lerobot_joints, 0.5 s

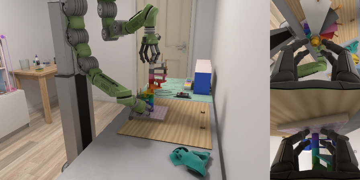R joints 23 0 16 58 85 -104 -164, 467 -147 830, 20 76 -61, -97 26 0, 28, tips 18 -21 146, 18 23 146, -18 22 146, -18 -22 146. L joints -37 10 83 18 56 -143 -115, 476 -98 1121, 0 0 -100, 88 -47 0, 34, tips 19 25 146, 18 -25 146, -18 -25 146, -18 25 147. Torso joints 836. Base. Camera 762 -1156 1310, -32 89 -31, 94 33 -1
{"right_j1.pos": 22.7, "right_j2.pos": -0.2, "right_j3.pos": 16.3, "right_j4.pos": 58.1, "right_j5.pos": 84.6, "right_j6.pos": -104.4, "right_j7.pos": -164.2, "right_grip.pos": 22, "right_thumb_x.pos": 17.9, "right_thumb_y.pos": -21.3, "right_thumb_z.pos": 146.1, "right_index_x.pos": 18.4, "right_index_y.pos": 22.6, "right_index_z.pos": 145.6, "right_middle_x.pos": -18.4, "right_middle_y.pos": 21.7, "right_middle_z.pos": 146.2, "right_ring_x.pos": -18.4, "right_ring_y.pos": -21.6, "right_ring_z.pos": 146.0, "left_j1.pos": -36.8, "left_j2.pos": 10.0, "left_j3.pos": 82.5, "left_j4.pos": 17.8, "left_j5.pos": 56.1, "left_j6.pos": -143.1, "left_j7.pos": -115.2, "left_grip.pos": 27, "left_thumb_x.pos": 18.7, "left_thumb_y.pos": 25.4, "left_thumb_z.pos": 146.3, "left_index_x.pos": 18.4, "left_index_y.pos": -25.1, "left_index_z.pos": 146.4, "left_middle_x.pos": -18.4, "left_middle_y.pos": -24.6, "left_middle_z.pos": 146.4, "left_ring_x.pos": -18.4, "left_ring_y.pos": 24.6, "left_ring_z.pos": 146.7, "t1.pos": 835.5, "forward.pos": 0.0, "left.pos": 0.0, "turn_left.pos": 0.0}

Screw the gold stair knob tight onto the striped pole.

{"right_j1.pos": 22.6, "right_j2.pos": 0.2, "right_j3.pos": 15.5, "right_j4.pos": 57.5, "right_j5.pos": 84.0, "right_j6.pos": -103.4, "right_j7.pos": -165.6, "right_grip.pos": 22, "right_thumb_x.pos": 18.2, "right_thumb_y.pos": -22.2, "right_thumb_z.pos": 146.4, "right_index_x.pos": 18.4, "right_index_y.pos": 22.3, "right_index_z.pos": 146.5, "right_middle_x.pos": -18.4, "right_middle_y.pos": 21.8, "right_middle_z.pos": 146.1, "right_ring_x.pos": -18.4, "right_ring_y.pos": -21.7, "right_ring_z.pos": 146.0, "left_j1.pos": -35.1, "left_j2.pos": 15.7, "left_j3.pos": 79.3, "left_j4.pos": 13.3, "left_j5.pos": 53.2, "left_j6.pos": -139.3, "left_j7.pos": -51.6, "left_grip.pos": 27, "left_thumb_x.pos": 18.7, "left_thumb_y.pos": 25.4, "left_thumb_z.pos": 146.5, "left_index_x.pos": 18.4, "left_index_y.pos": -25.1, "left_index_z.pos": 146.4, "left_middle_x.pos": -18.4, "left_middle_y.pos": -24.1, "left_middle_z.pos": 146.1, "left_ring_x.pos": -18.4, "left_ring_y.pos": 24.0, "left_ring_z.pos": 146.2, "t1.pos": 835.0, "forward.pos": 0.0, "left.pos": -0.1, "turn_left.pos": 0.0}
